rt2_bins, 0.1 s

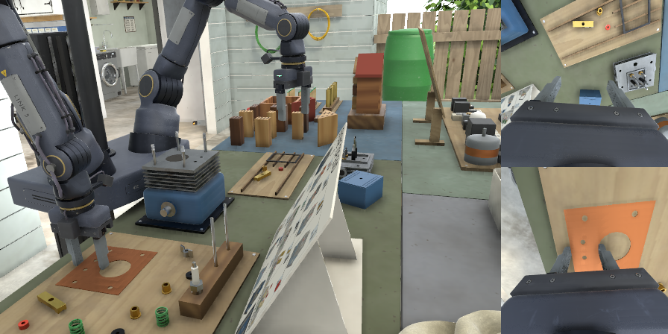R 275 -330 12, -1 2 -100, 98 20 0, 53. L 505 221 215, 0 -1 -100, 29 96 0, 89. Base. Camera 926 -806 462, -45 82 -34, 88 47 -5

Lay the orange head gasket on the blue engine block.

0 128 128 134 128 128 130 140 128 128 128 128 128 128 49 128 128 128
